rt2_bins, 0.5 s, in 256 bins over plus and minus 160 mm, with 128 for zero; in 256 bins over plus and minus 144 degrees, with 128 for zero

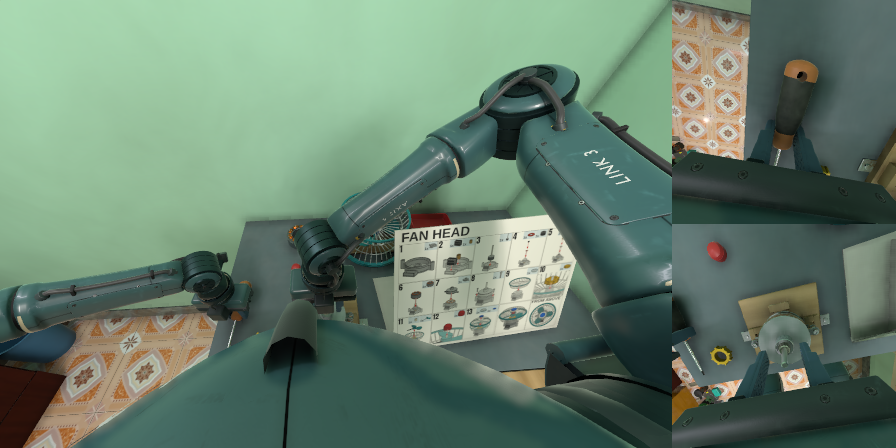R 295 -15 908, 0 0 -100, -7 -100 0, 43. L 355 207 793, 0 0 -100, -14 -99 0, 25. Base. Head -8 48. Camera 107 -11 1371, 66 -9 -74, -14 -99 0

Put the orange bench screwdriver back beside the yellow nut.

0 128 128 128 128 128 128 154 128 128 127 128 128 128 157 128 128 128 128 128
